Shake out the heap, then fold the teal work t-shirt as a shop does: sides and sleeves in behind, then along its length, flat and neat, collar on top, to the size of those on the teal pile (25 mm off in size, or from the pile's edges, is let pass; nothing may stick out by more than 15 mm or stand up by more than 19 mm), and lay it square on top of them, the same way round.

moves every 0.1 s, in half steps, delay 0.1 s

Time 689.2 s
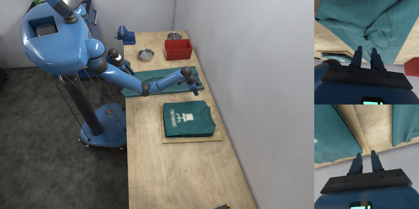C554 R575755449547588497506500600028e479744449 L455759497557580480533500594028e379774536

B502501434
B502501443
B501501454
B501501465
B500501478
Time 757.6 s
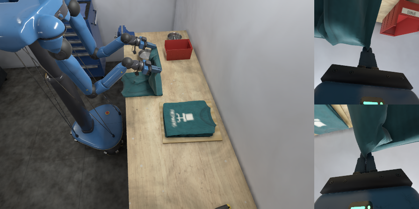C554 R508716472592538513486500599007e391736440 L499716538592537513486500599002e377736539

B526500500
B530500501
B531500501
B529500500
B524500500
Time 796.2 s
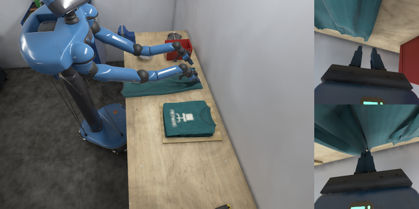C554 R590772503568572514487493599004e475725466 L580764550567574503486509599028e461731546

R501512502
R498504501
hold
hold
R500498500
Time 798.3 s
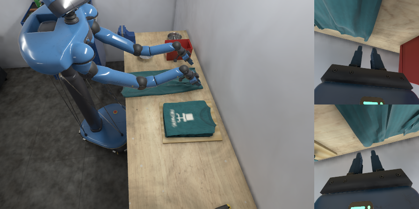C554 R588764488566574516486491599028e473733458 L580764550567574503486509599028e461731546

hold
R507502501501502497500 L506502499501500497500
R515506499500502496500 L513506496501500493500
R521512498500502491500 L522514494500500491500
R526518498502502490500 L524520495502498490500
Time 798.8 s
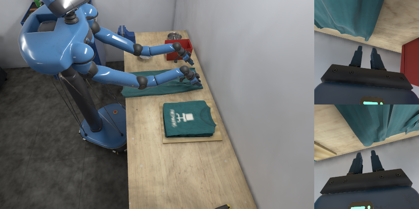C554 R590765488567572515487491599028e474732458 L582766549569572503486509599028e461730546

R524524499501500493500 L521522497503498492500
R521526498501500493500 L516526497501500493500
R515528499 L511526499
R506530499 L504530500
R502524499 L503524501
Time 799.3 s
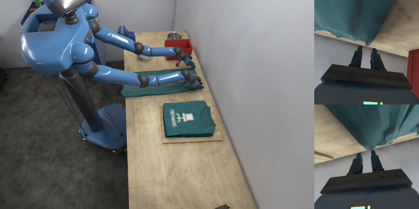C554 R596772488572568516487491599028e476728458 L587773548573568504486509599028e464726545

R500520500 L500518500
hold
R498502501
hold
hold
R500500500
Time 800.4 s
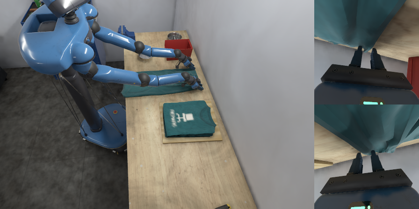C554 R596777488572568516487491599028e477726459 L587778549573568504486509599028e465724545

R498500501500500500491 L500500500500500500491
L500500500
R500500500
hold
hold
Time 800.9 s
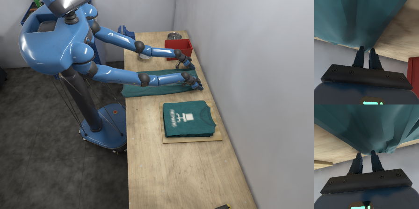C554 R596777489572568516487491599021e477726459 L587778549573568504486509599019e465723545

L500502500
R499500498500500500491 L500502500500500500491
R499502498
R500502500500500500497 L497502499500500500497
R500502500 L497504499
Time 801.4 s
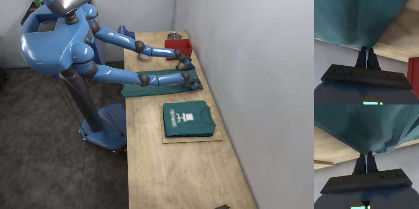C554 R596777488572568516487491599006e477726459 L587778549574568504486509599004e465723545

R498502501500500500504 L500504500500500500505
L500504500
R500504500
L500506500
R500502500498500501495 L500506500501500502495
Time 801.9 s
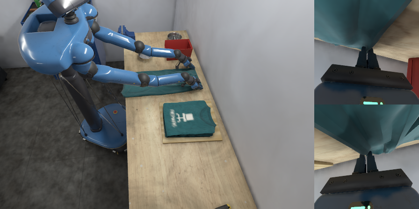C554 R596778488572568516487491599010e477726459 L587778549574567504486509599009e465723545

R500504500498500501495
R501504502500500500495 L500504500
hold
hold
L500506500
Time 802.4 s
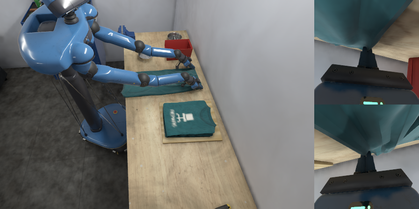C554 R596778489572568515487492599004e477726459 L587778549574568504486508599003e466722545

hold
R502506499500500500490
hold
R500504500
L500508500
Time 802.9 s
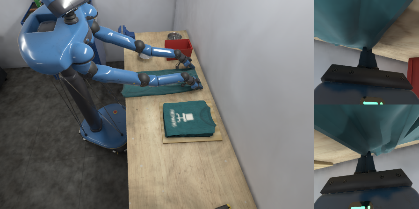C554 R596778489572567516487492599004e477726459 L587778549574568504486508599003e466721545

hold
hold
L498506501
hold
R500506500
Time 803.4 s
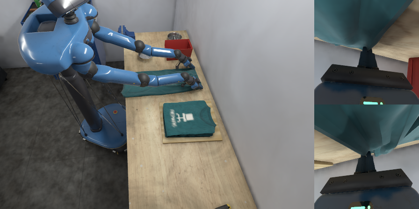C554 R596778489572567515487492599004e477726459 L587778549574567504486508599003e466722545

hold
hold
L500508500
hold
hold
hold
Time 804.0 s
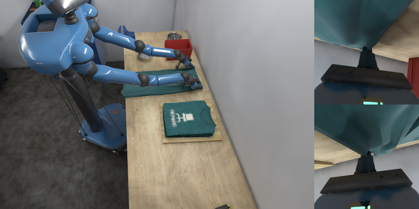C554 R596778489572567516487492599004e477726459 L587778549574567504486508599003e466721545

L498506501
hold
hold
L500508500
hold
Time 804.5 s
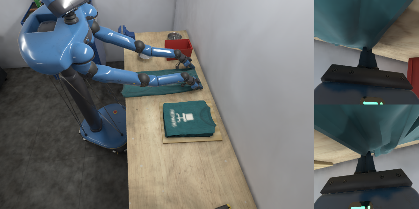C554 R596778489572567516487492599004e477726459 L587778549574567504486508599003e466722545

hold
hold
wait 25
R496500497 L496502500500500500500
R490490494500500500500 L488492499499500498500
R484478490501500497500 L481476498498500496500
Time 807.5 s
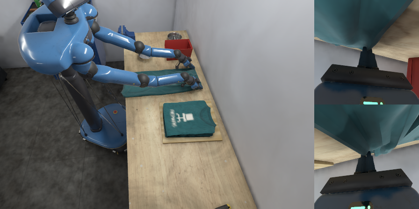C554 R595777488572568515487492599003e476727459 L586778548574567504486509599003e465723545

R478466486502500495500 L475464499500500496500
R473460486502500495500 L472460498502500495500
R473460486499500494500 L474460497502500495500
R476462487499502494500 L474462497503500492500
R477466489499502494500 L474464497503498492500
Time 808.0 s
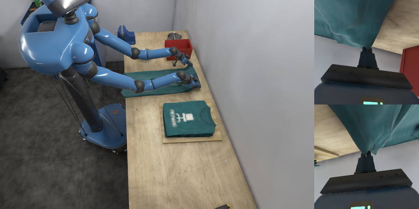C554 R588768485575564516486492599003e468740456 L580768548577564505487509599003e456738545

R476464492499500494500 L474466497502498495500
R476464492501500493500 L476464496502500495500
R479470494 L479472497502500495500
R485480496498500496500 L484480499
R495488498 L494490501
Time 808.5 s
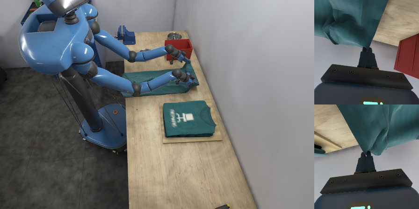C554 R582759483579560515487492599003e463747454 L573760547580559506487508599003e449746544

hold
hold
hold
hold
L497498499
hold
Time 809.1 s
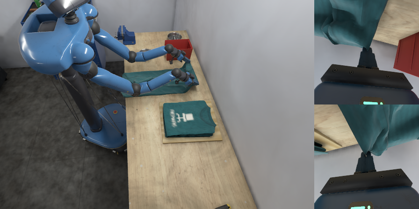C554 R582758482579560515486493599003e462748454 L573759547580559506486508599003e449747544

hold
hold
hold
R490488498501500497500 L493488499501500497500
R483476497 L484474499503500496500
R474462497500502496500 L474462497505500496500
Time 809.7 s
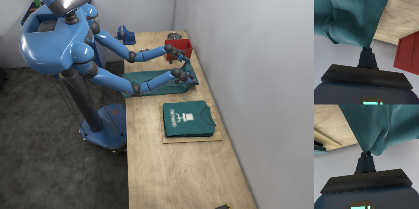C554 R581757482580559515486493599003e461748454 L572757547581558507487507599003e448747544

R467452496499502494500 L468452493504500494500
R464450495498500492500 L465448492503498492500
R464450495498500492500 L464450495504498494500
R464450495498500492500 L464450495504500494500
R464452495499500494500 L464452495504500494500
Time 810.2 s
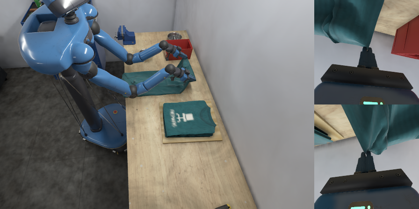C554 R572744481583554514487495599003e457753454 L563744546584553509486505599003e444751542

R462452494499500494500 L464452495504500494500
R462452494498502492500 L463450493504500494500
R462452494498502492500 L462452494504500494500
R462452494499500494500 L461452497504500494500
R462454494499500494500 L460452495504498494500
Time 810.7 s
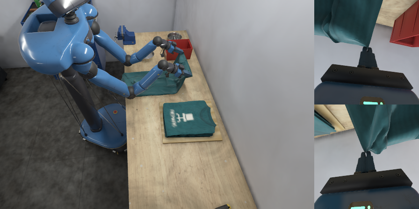C554 R560730479587547513487497599003e453756454 L551729544588547511487502599003e440755541

R460454495498500492500 L462454494504498494500
R460454495498500492500 L460456495503500492500
R462454494499500494500 L460456495503500492500
R467462496499500494500 L467464496505500496500
R477474498 L477474498503500496500
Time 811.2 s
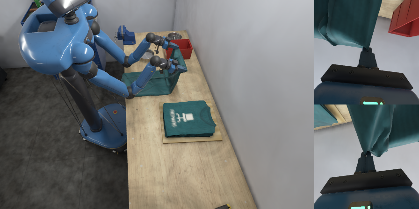C554 R550718478590542513486499599003e451757455 L541718543590541512486500599003e438756540

R490488498 L488486499
L497496499
R500500500
hold
R500500500499500498500
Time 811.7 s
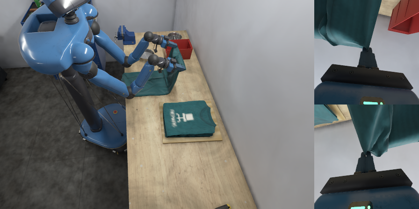C554 R548716478590541513486499599003e451757455 L539716542591540513486500599003e438756539

hold
hold
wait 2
B499500500
R497498499 B491500500
R497498499 B478500501
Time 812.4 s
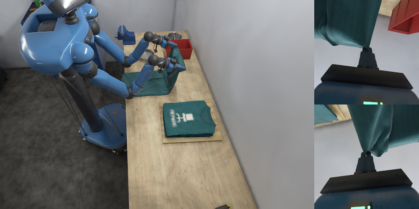C554 R548716478591540513486500599003e450757455 L539716542591540513486500599003e438756539

B464500501
B452500501
B445500501
B443500501
B448500501
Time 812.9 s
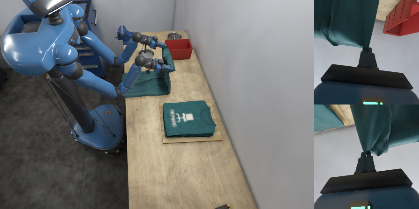C554 R524716475591540513486500599003e430757452 L514716539591540513486500599003e417756536

B456500501
B468500501
B483500501
hold
hold
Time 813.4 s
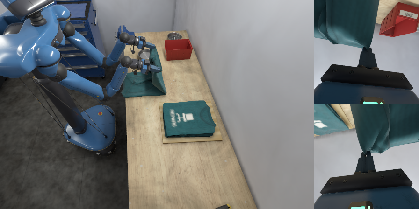C554 R506715472591540513486500599003e409757449 L496715537591540513486500599003e396756533

hold
hold
hold
hold
hold
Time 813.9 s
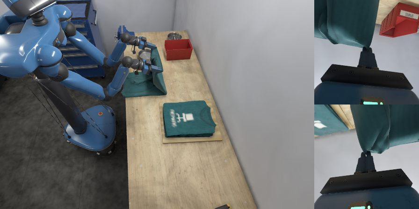C554 R507716472591540513486500599003e410757449 L497716537591540513486500599003e396756533

hold
hold
hold
hold
hold
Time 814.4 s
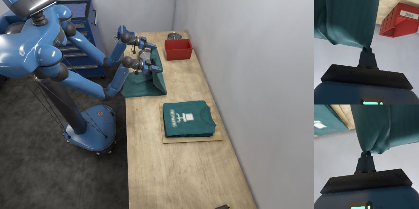C554 R507716473591540513486500599003e409757449 L498716537591540513486500599003e396756533

hold
hold
hold
hold
hold
hold
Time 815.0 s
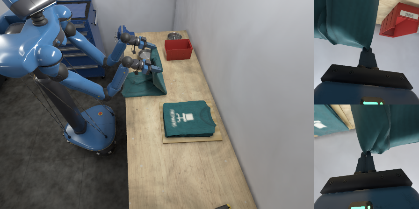C554 R507716473591540513486500599003e409757449 L497716537591540513486500599003e396756533

R490506498 L490506498
R482514495 L482514495500502500500
R471522492499498498500 L472522493501502497500
R462528490501498497500 L465528492501502497500
R459532489501498497500 L463532492499504498500
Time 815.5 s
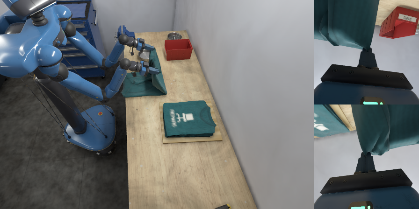C554 R502720471591540514485500599004e405760448 L493720536591539512487500599003e392759533

R462532490 L463532493
R463534492499498498500 L464536495501502497500
R463536493499498498500 L464536495501502497500
R463536493501498497500 L464536495
R463536493 L464536495500502500500
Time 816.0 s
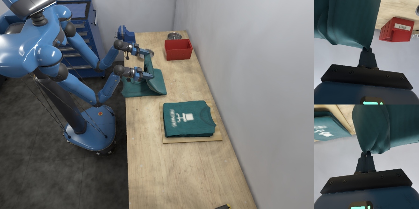C554 R492730469591538516483500599004e391768443 L483730534592537510489500599003e378767534

R464536495 L466536494
R465538497499500498500 L466538494501502497500
R467540496 L467540496
R466540494499498498500 L465540497
R466538494 L464538495500502500500
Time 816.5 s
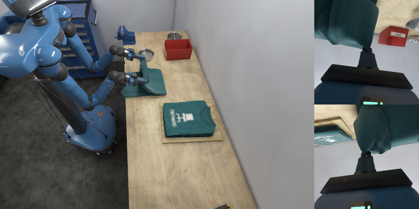C554 R482740468592537516483500598003e375773438 L473740533593536509491500600003e362772535

R466538494 L466540494
R467540496501500497500 L467538496501500497500
R465540497 L465538497500500496500
R464536495502498495500 L464538495501500493500
R464536495503498492500 L464536495501500493500
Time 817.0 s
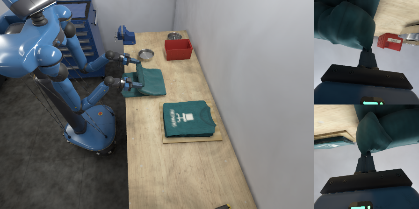C554 R473751466592535517482500598003e359775431 L464751532594534508492500600003e345775537

R464534495502500490500 L464536495501500493500
R466532494501500488500 L467532496501500488500
R469530495502500486500 L470530497501500484500
R473528495503502483500 L470528499502500481500
R475524494504502480500 L474522497501500479500
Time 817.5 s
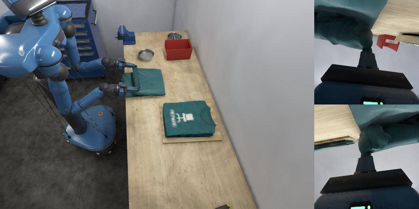C554 R464760465596524518482500598003e340773423 L455760530597523508491500600003e326774541

R476520496505500478500 L477518498501500479500
R479516497503502479500 L479516499503498479500
R481512498504502480500 L483514497503498479500
R486508498503502483500 L488510497501498484500
R493506499501502488500 L490506498501498488500
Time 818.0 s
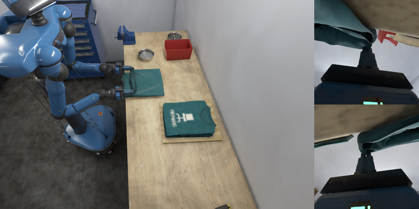C554 R458765464598504517483500599003e330769416 L449765530599504509491500600003e314771545

R497502499502500495500
hold
R499500498
hold
hold
hold
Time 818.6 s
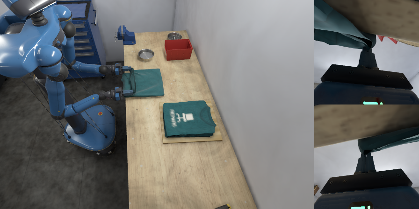C554 R457766464599500517483500599003e329769415 L448766529599500510490500599003e313770546

R496498500500500500510 L496500500500500500507
R490498498500500500515 L490500498500500500516
R488500497 L488498497
R488500499499500498512 L488498499500500500516
R489500501 L488500499
R488500499 L488500499
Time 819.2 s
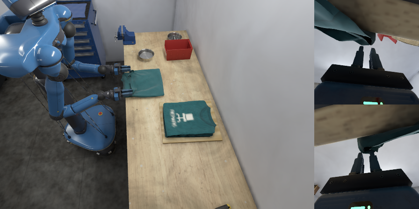C554 R455765464599500517483500599021e328768414 L446765529599500510490500599021e311769547

R481500498 L483500497
R471498496 L471500496
R454496491 L454496496
R439496490 L438494497
R438494486 L434492497
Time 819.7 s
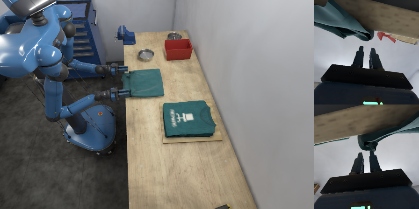C554 R447765463599500517483500599021e323764407 L439765528600500510490500600021e306767552

R444490485 L441492498
R467494492 L467494501
R492498497
hold
hold
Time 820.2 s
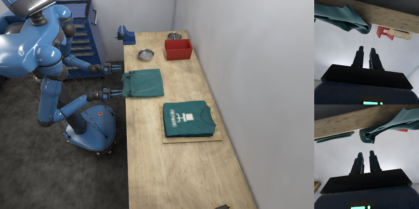C554 R436764460599500517483500599021e320758395 L427764528600500510490500600021e299761562

hold
hold
R498500501 L499502498
R499502503 L499502498
hold
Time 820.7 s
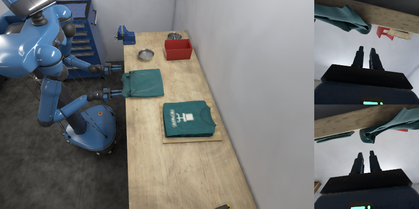C554 R436764460599499517483500599021e320758395 L427764528599500510490500599021e299761562

R500500500
hold
hold
R500496500 L500498500
R500488500e502488499 L500488500e500488500
R500474500e502474499 L500474500e500472500
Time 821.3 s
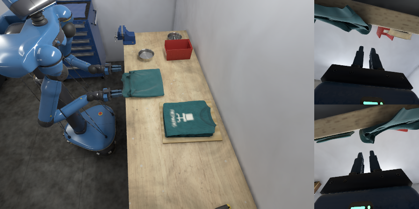C554 R436763460599499517483500599021e320757395 L427763528600500510490500600021e299760562

R500462500e502462499 L500462500e500462500
R500454500e500458500 L500454500e500458500
R500448500e500458500 L500448500e500458500
R500452500e499458498 L500454500e500460500
R500460500e502460499 L500458500e500460500
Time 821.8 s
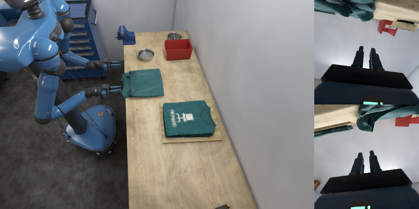C554 R436751460599499517483500599021e320748395 L427752528600500510490500600021e299751562

R500462500e502460499 L500460500e500460500
R500460500e500460500 L500460500e500460500
R500458500e500460500 L500460500e500460500
R500460500e500460500 L500460500e500460500
R500460500e500460500 L500458500e500460500
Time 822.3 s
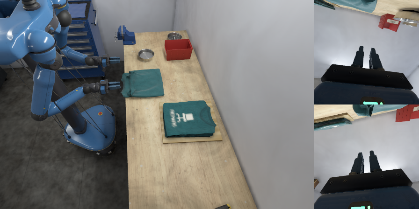C554 R436740460599500517483500599021e320737395 L427741528600500510490500600021e299740562

R500462500e502460499 L500460500e500460500
R500460500e502460499 L500460500e500460500
R500460500e500460500 L500460500e500460500
R500462500e500460500 L500464500e500460500
R500472500e500460500 L500472500e500460500
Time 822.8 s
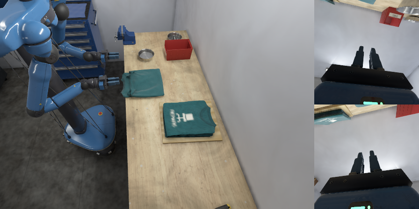C554 R436729460599500517483500599021e321726395 L427729528600500510490500600021e299729562

R500484500e502474499 L500484500e500474500
hold
hold
hold
hold
hold
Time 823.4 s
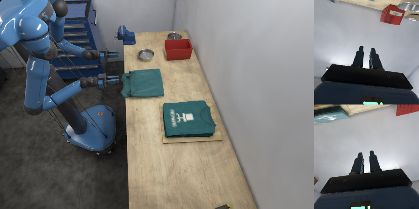C554 R436727460599500517483500599021e321721395 L427727528600500510490500600021e299724562

B503500500
B511500499
B521500498
B529500497
R512504501 B532499497
B530499497
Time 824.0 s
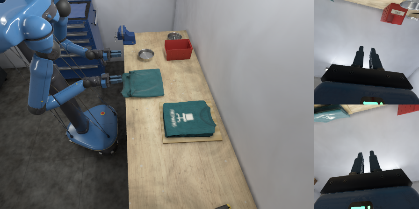C554 R443726461599499516484500599021e328721396 L434726528600500509491500600021e308723563

B523500498
B512500499
hold
hold
hold
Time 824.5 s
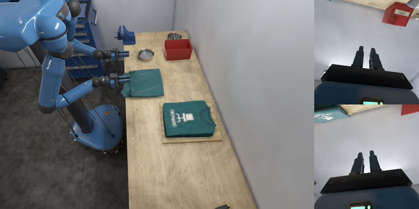C554 R455727462599500516484500599021e337721398 L446727529600500509491500600021e318724565

L502500499
hold
hold
hold
hold
